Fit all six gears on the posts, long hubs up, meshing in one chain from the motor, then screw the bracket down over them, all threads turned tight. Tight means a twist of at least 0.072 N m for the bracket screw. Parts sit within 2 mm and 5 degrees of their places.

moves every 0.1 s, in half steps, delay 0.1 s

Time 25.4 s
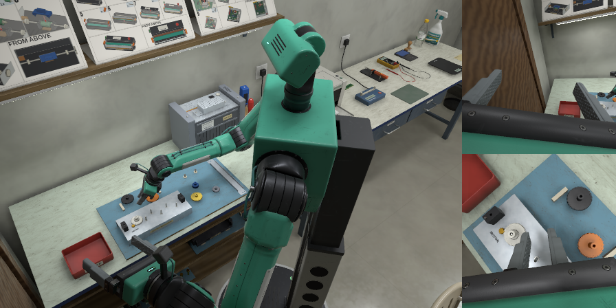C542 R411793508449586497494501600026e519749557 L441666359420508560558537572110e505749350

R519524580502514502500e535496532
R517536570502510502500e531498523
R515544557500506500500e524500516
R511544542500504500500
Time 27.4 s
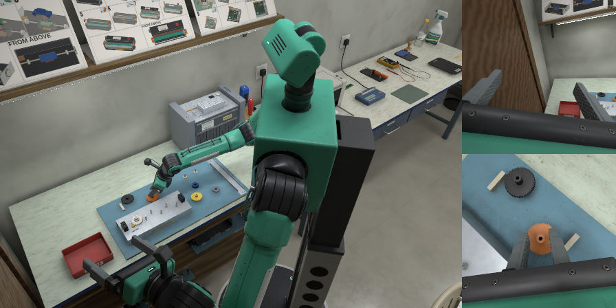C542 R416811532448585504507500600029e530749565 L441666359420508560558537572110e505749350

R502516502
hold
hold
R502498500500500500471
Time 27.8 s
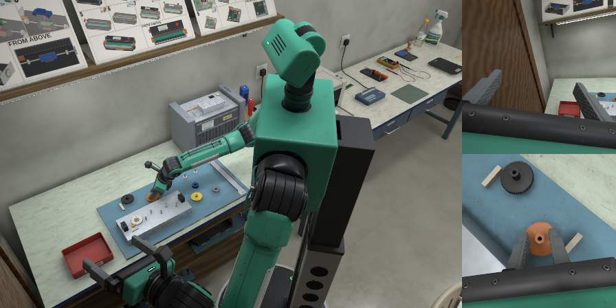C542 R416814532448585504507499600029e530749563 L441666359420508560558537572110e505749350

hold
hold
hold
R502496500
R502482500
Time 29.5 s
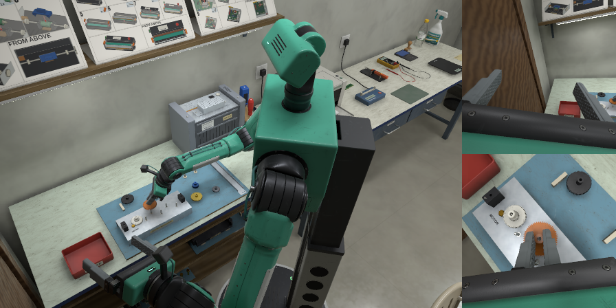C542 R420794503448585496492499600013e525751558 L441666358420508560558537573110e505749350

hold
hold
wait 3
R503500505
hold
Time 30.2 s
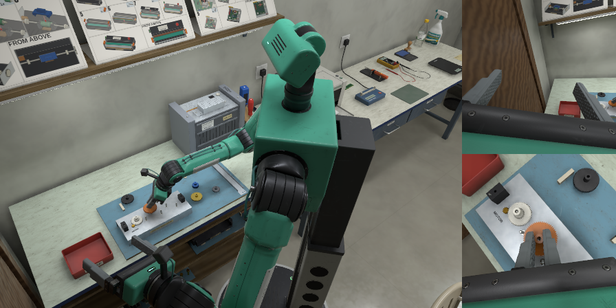C542 R420796501448585496492500600013e525751556 L441666358420508560558537572110e505749350

hold
hold
R502500500
R502504500
R502508500
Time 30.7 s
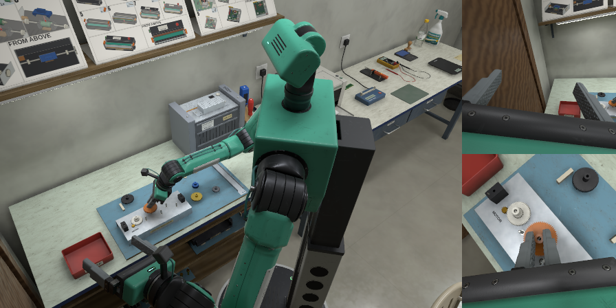C542 R421796502448585496492500600013e525751557 L441666358420508560558537572110e505749350

R502510500
R502510500
R504510503
R504510503
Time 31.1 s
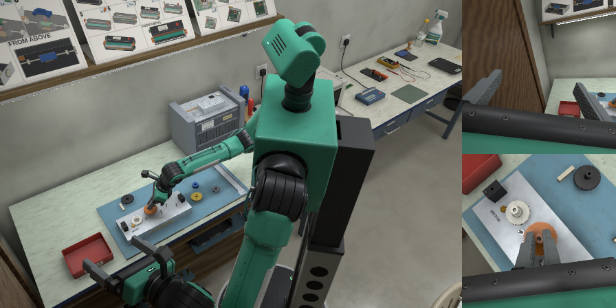C542 R421798501448585496492500600013e526752556 L441666358420508560558537572110e505749350

R502510502
R502510500
R502510500
R502510500
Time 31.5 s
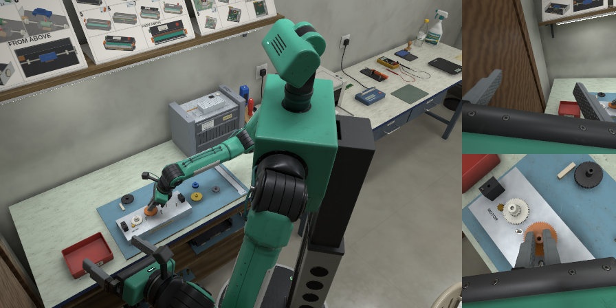C542 R421801502448585496492500600013e526752556 L441666358420508560558537572110e505749350

R502510502
R504510503
R502508502e503504492
R502504500
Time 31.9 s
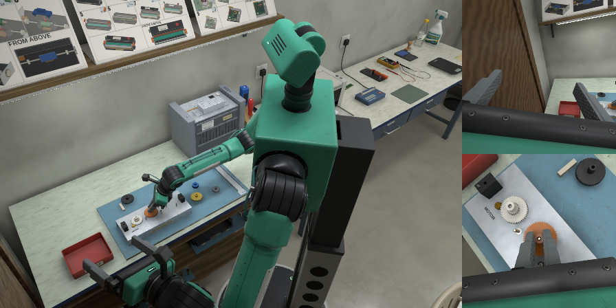C542 R421804502448585496492500600013e527752555 L441666358420508560558537572110e505749350

hold
hold
R502500502500500500510
R502498502
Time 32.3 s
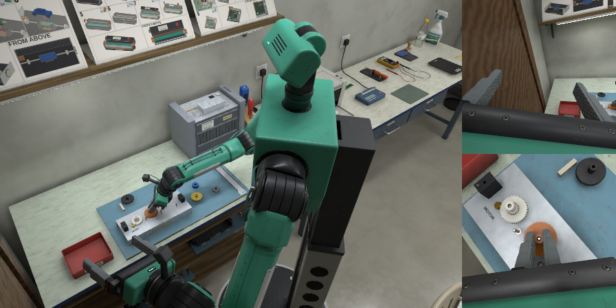C542 R421804502448585496492500600013e527753555 L441666358420508560558537572110e505749350

hold
R502492500
R502478500
R499464504
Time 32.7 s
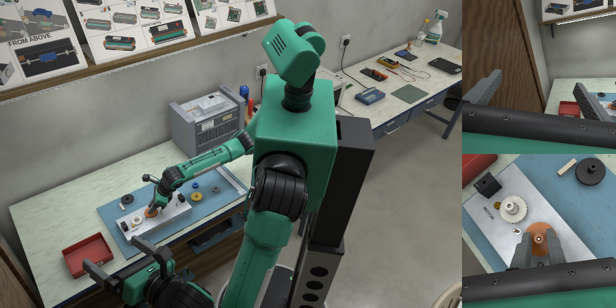C542 R421804502448585496492499600023e527753555 L441666358420508560558537573110e505749350

R485454518
R466450531500502500503
R447466548500506500500
R432486557500508502500e459484501
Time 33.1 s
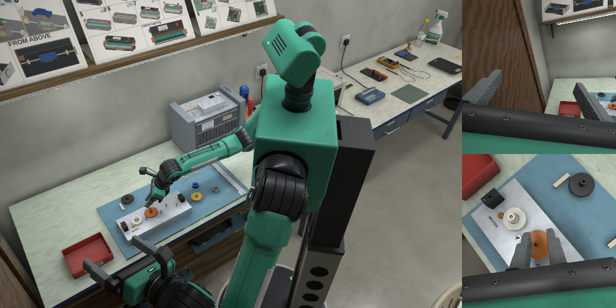C542 R415794506448585497493499600026e521749558 L441666358420508560558538572110e505749350

R427500563500508502500e460486495
R431506561500508502504
R438516556500508502500
R445528550500506502500
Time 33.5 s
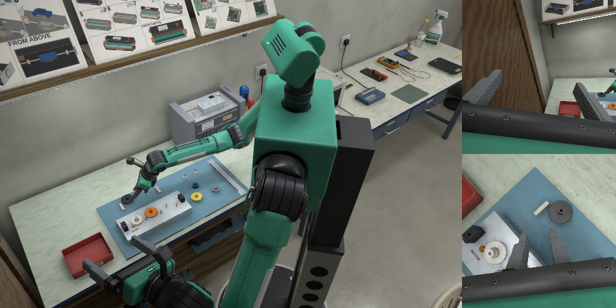C542 R401794517447585499498500600030e515747558 L440666359420508560558537573110e505749350

R455540539500504502500
R464544531
R476540522502502500500
R487532514
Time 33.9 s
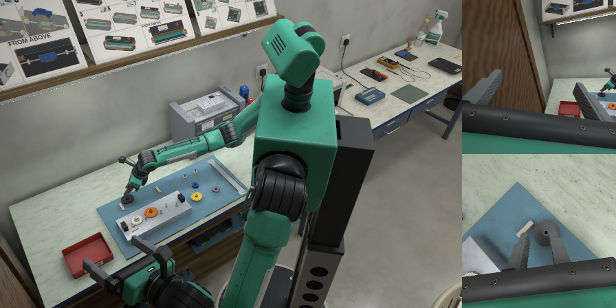C542 R391802526446584501502500600030e508744555 L441666359420508560558537572110e505749350

R495516505
hold
R502498502
hold
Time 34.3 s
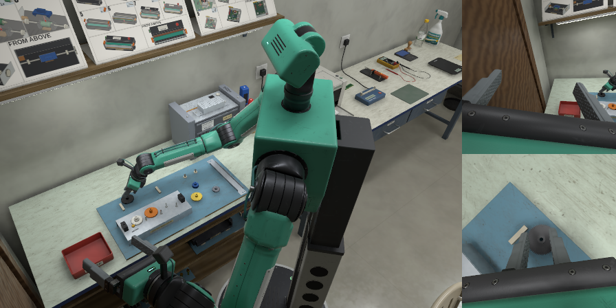C542 R389806528447584502502499600030e506743554 L441666359420508560558538572110e505749350

R502500502
R504514503498500502500
R504528503
R504534503
R502526500
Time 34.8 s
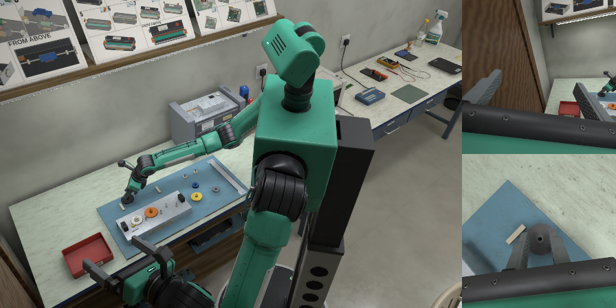C542 R389811528446584501502500600030e506744552 L441666359420508560558537572110e505749350

R502514498
hold
R502498500
R502498502500500500470
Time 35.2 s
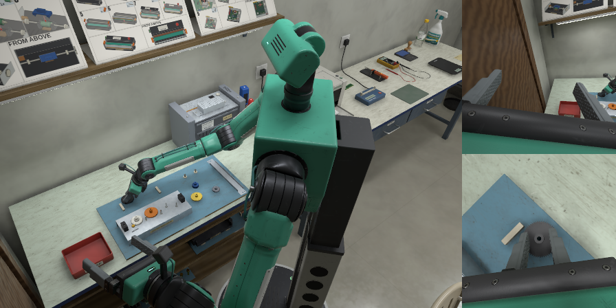C542 R389814528446584501502500600030e505744552 L441666358420508560558537572110e505749350

hold
R502498500
hold
R502496500
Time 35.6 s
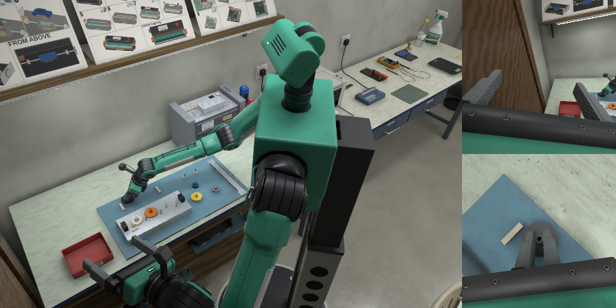C542 R389814528446584501502500600013e505744552 L441666359420508560558537572110e505749350

R504480501e504502499
R504460499
R509438493
R517424485
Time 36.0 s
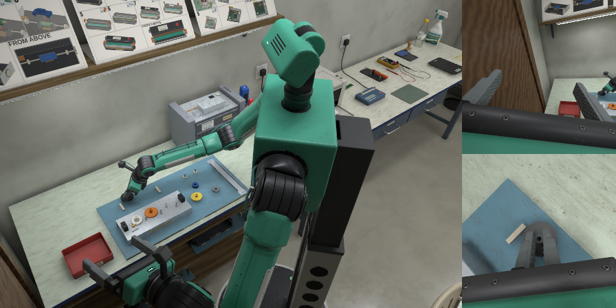C542 R389808528446584501502500600012e506744552 L441666358420508560558537572110e505749350

R532428467500498500500
R545444447500494502500
R558464433500490500500
R561480425500488500500e530520491
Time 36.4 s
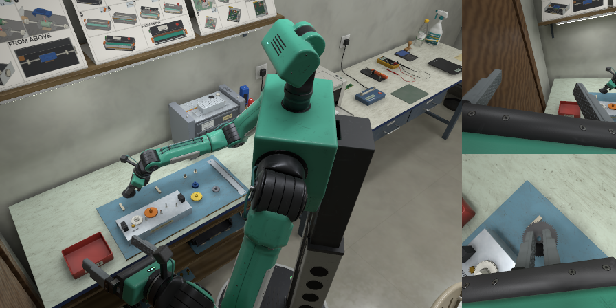C542 R396795519445584500499500600012e511745557 L441666359420508560558537572110e505749350

R564492422498488500500
R564496422498488500500
R559498427500488500500
R554502432500488500500
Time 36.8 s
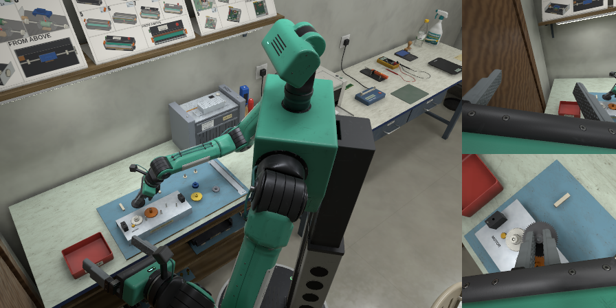C542 R410793502446584495490500600012e517749555 L441666358420508560558537572110e505749350

R541508452
R527514472500496500500e515512484
R512510488
hold
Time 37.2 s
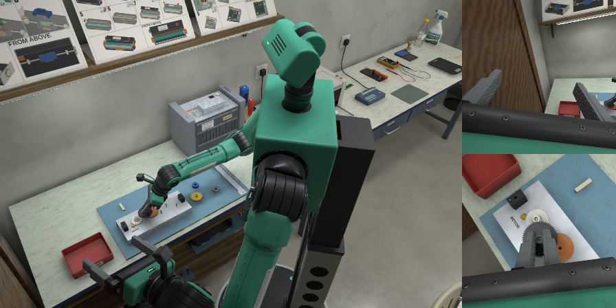C542 R417795493446584492485500599012e521752552 L441666358420508560558537572110e505749350

hold
hold
R502500500
R500504500
R500508498
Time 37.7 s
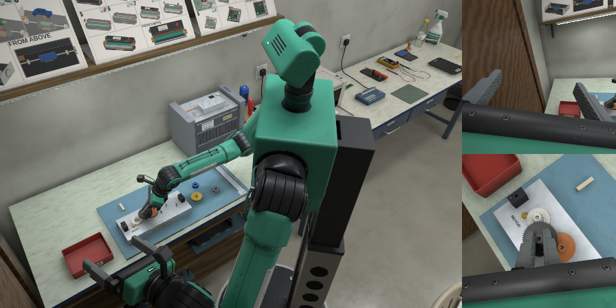C542 R417796492446584492485500599012e522752551 L441666358420508560558537572110e505749350

R500508498
R500510500
R502510502
R502510502
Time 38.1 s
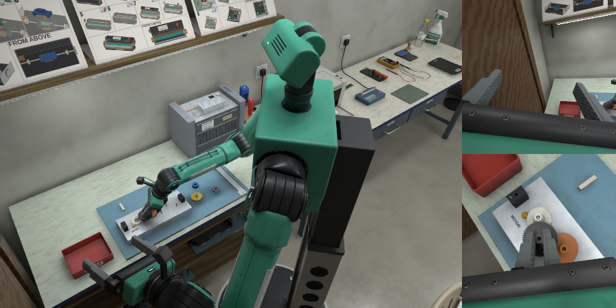C542 R417798492446584492485500599012e522752550 L441666358420508560558537573110e505749350

R502510500
R502510500
R502510500
R502510500
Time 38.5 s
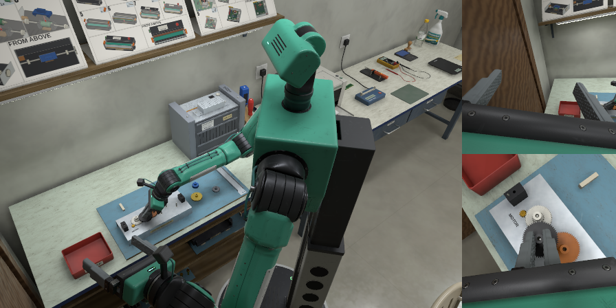C542 R417801492446584492485500599012e522753550 L441666359420508560558537572110e505749350

R502508500
R502508500
R502510500
R502510500
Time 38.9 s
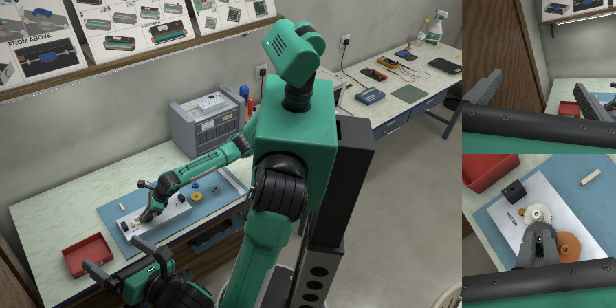C542 R417804492446584492485500599012e522753550 L441666359420508560558537572110e505749350

hold
hold
hold
R502500500498500500511
R502498500
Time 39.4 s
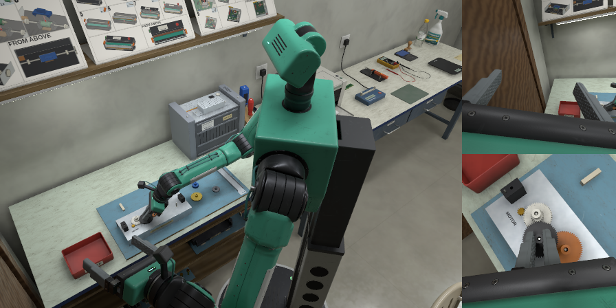C542 R417804492446584492485500599016e522753550 L441666359420508560558537572110e505749350

hold
R504492503
R503476505
R507460509
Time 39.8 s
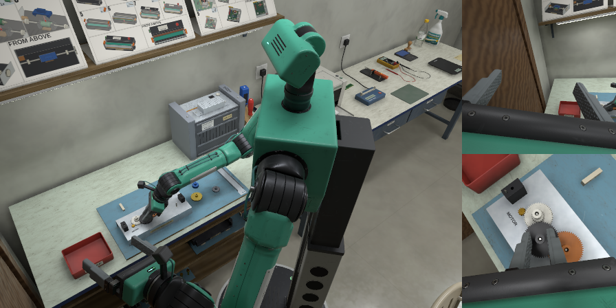C542 R417804492446584492485500599023e522753550 L441666358420508560558537573110e505749350

R520450528500504500500e515496521
R540454551500510498500
R559470573501516496500
R569490585501518496503
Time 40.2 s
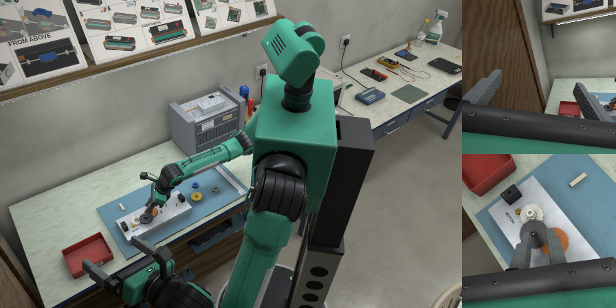C542 R421794497446584494489500599023e526752555 L440666358420508560558537572110e505749350

R572500589501520496500e575492551
R572502591500522498500e577490549
R572502591501522496500e577484551
R574502590501520496500e575476551
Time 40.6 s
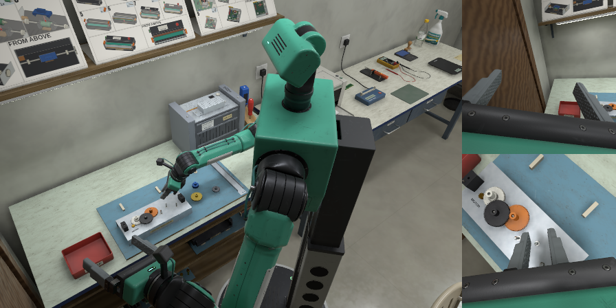C542 R436793516448585502503500600026e541750567 L441666359420508560558538572110e505749350

R572502589499520496500e573470549
R572504589499520496503e573468549
R567514582500518498500
R561526573500516498500
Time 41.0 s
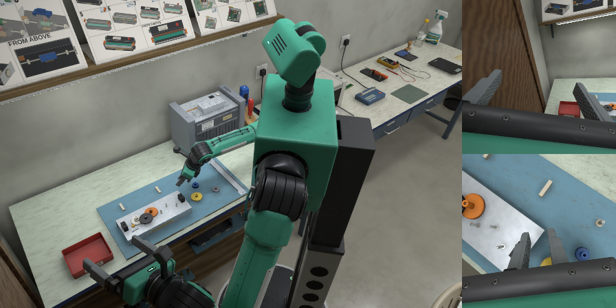C542 R451794535451587509518501598029e557744578 L441666359420508560558538572110e505749350

R551538561500512498500
R540546549
R529546533500504500500
R519538521500502500500e519500495
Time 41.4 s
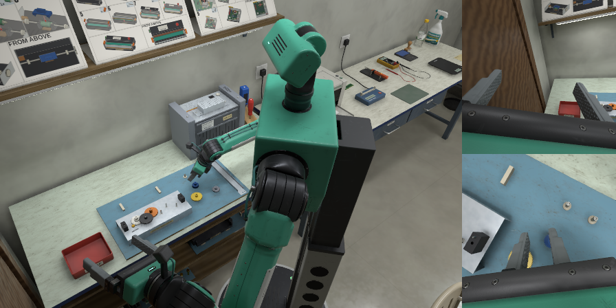C542 R462801549453587513526500596029e568738584 L441666359420508560558538572110e505749350

R512522510
hold
hold
hold
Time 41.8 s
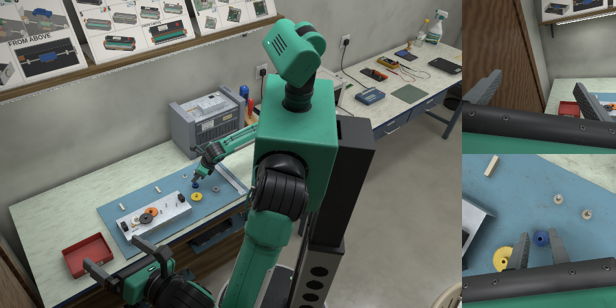C542 R464807552453587513527500596029e571737584 L441666359420508560558538572110e505749350

hold
hold
R500498498
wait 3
R502516498
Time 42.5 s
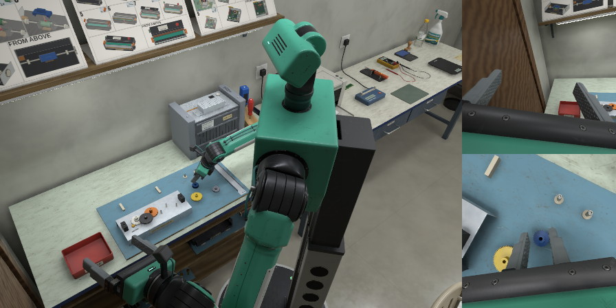C542 R464807551453587513527500596029e571738584 L441666359420508560558538572110e505749350

R503530496502500502500
R502534498
R502528498
R502516500
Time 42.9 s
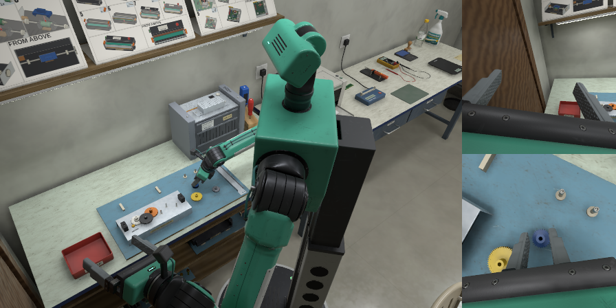C542 R464813551453587514527500596029e571740581 L441666359420508560558538572110e505749350

hold
hold
R502498500500500500471
hold
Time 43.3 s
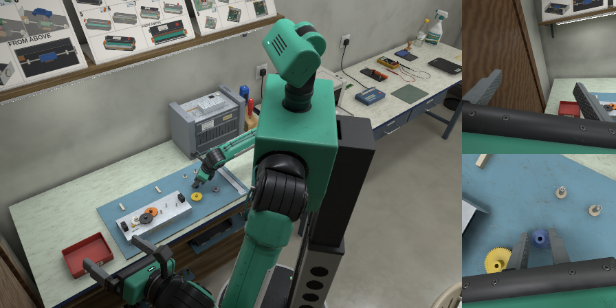C542 R464814551453587514527500596029e571740581 L441666359420508560558538572110e505749350

hold
hold
R502496500
R502478498
R501458496
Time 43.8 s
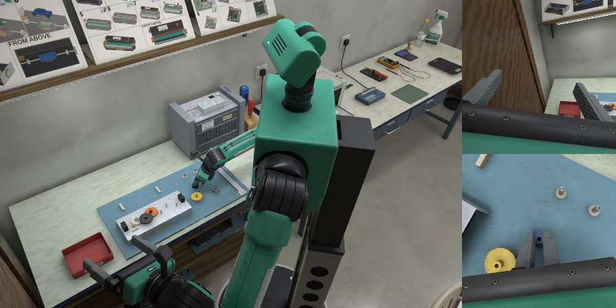C542 R464814551453587514527500596012e571740581 L441666359420508560558538572110e505749350

R493434491e494490511
R485418481e484494510
R472420459500494500500e466508498
R460436438500488500500
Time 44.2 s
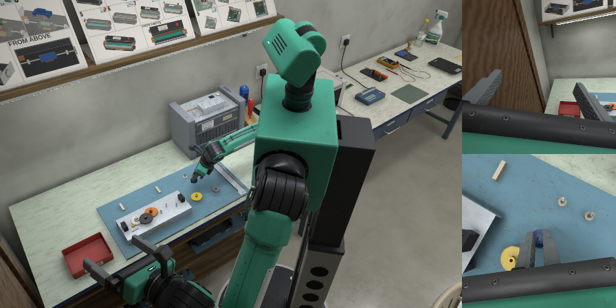C542 R463801549452587514527500596012e570738584 L441666359420508560558538572110e505749350

R449458420500484500500
R444476413500482500500
R442488411500480500500e427538449
R442494411500480500500e430536446
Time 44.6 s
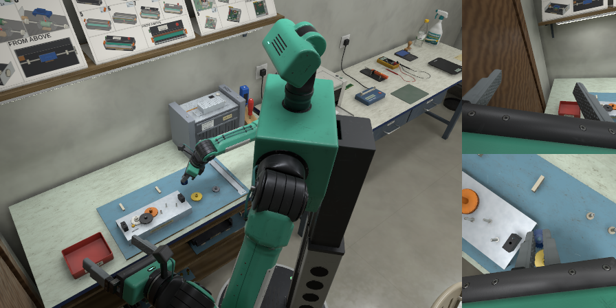C542 R452792533452587509517499599012e557744578 L441666359420508560558537572110e505749350

R442496409500480502500e426530447
R444498410500480502500e427522449
R447504416500480500500e432518448
R452512425500484500500
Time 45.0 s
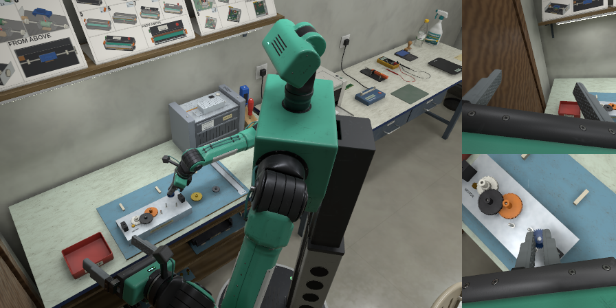C542 R439791513451587502502499600012e541750567 L441666359420508560558537572110e505749350

R467520446498490502500
R483522469498496502500
R496514489500498500500
R500504498
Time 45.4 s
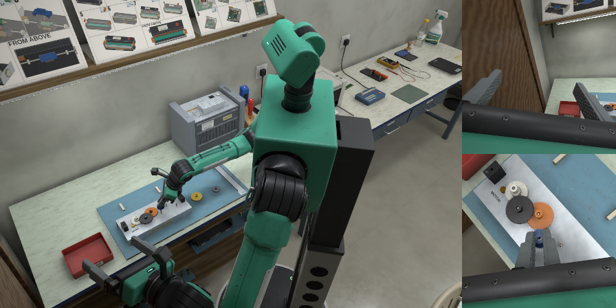C542 R431795501451587497494499600012e533753558 L440666358420508560558537573110e505749350

hold
hold
hold
hold
R503498505
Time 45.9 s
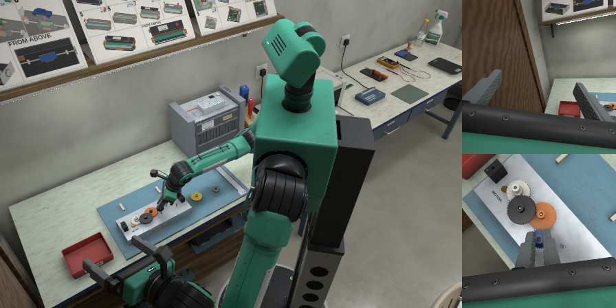C542 R431796500451587498493499600012e532753558 L441666358420508560558537572110e505749350

hold
hold
hold
R502502502
R502506502
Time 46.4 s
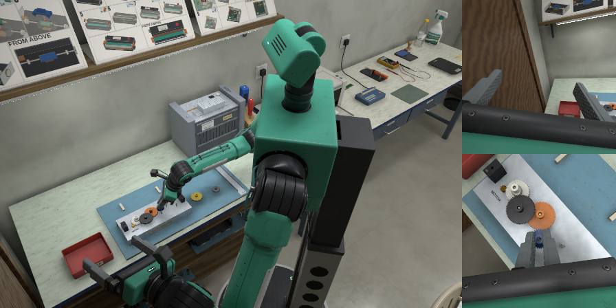C542 R431796501451587498493499600012e532753558 L441666359420508560558537572110e505749350

R504510503
R504510503
R504510503
R502510500
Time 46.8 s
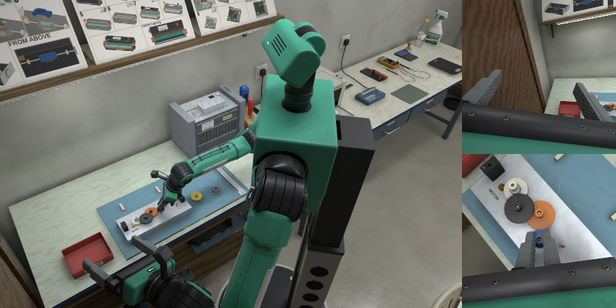C542 R431798501451587498493499600012e533753558 L441666359420508560558537572110e505749350

R502510500
R502510500
R502510502
R502510502
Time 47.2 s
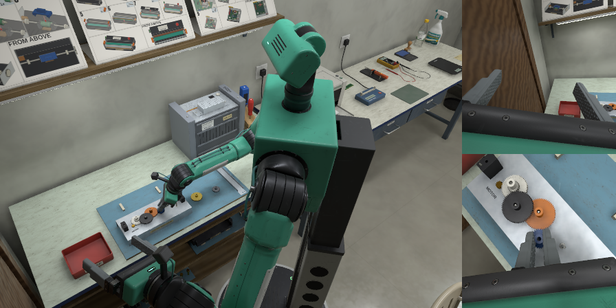C542 R431801501451587498493499600012e533753558 L441666358420508560558537572110e505749350

R502510500
R502510500
R502510500
R502508502
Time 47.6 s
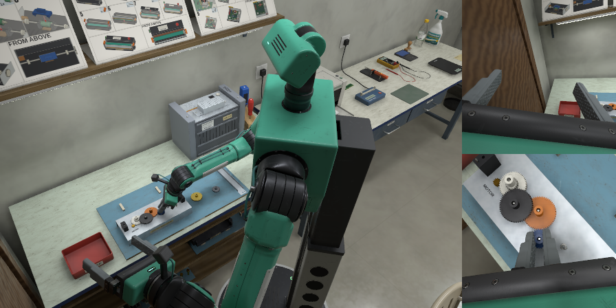C542 R431803501451587498493499600012e533753557 L441666359420508560558537572110e505749350

R502504502
hold
hold
R502500502500500500511
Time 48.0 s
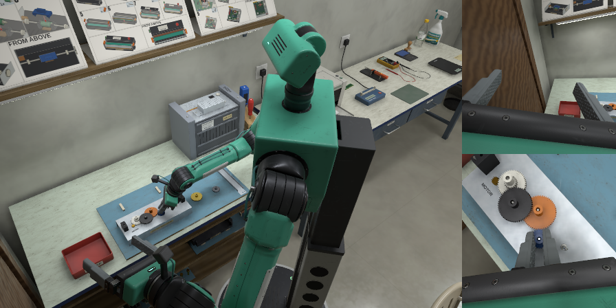C542 R431804501451587498493499600012e533753557 L441666358420508560558537572110e505749350

hold
hold
R502494500
R502478500e500500498
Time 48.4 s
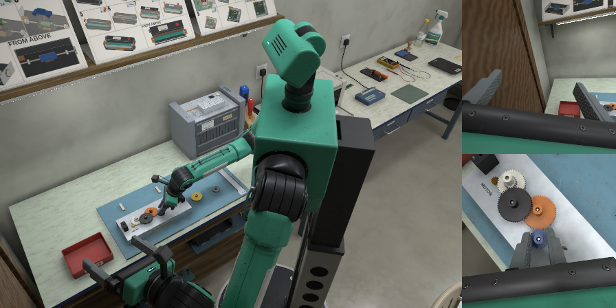C542 R431804501451587498493499600023e533753557 L441666359420508560558537572110e505749350

R505462505e503498505
R523452520500502500500
R544452540500506500503
R564468555498512500500
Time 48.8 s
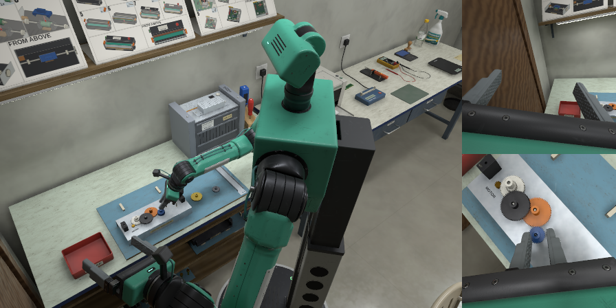C542 R434796504451587498494499600023e535753559 L440666358420508560558537573110e505749350

R576488566498514500505
R581500570500514500500e581480548
R581506570500514498500e583476546
R574514565500514498500e576474541
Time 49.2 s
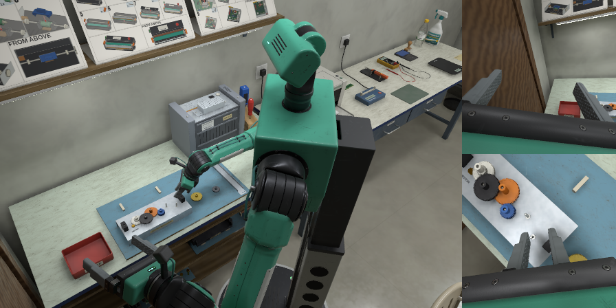C542 R450794518451587502504500600028e549749570 L441666359420508560558538572110e505749350

R567526560500512500500e569472536
R557540548500508500500e558476526
R546546538e546482518
R532544526500502500500
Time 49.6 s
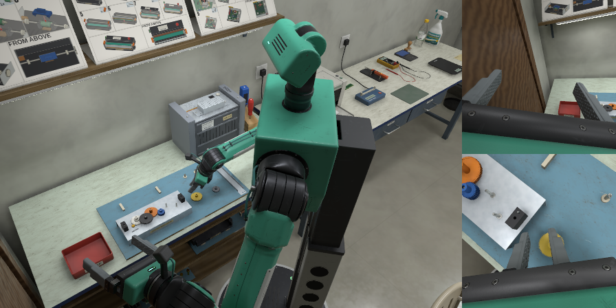C542 R464802530452587506512500599028e567742579 L441666359420508560558538572110e505749350

R522536516
R511518508
R506506503
hold
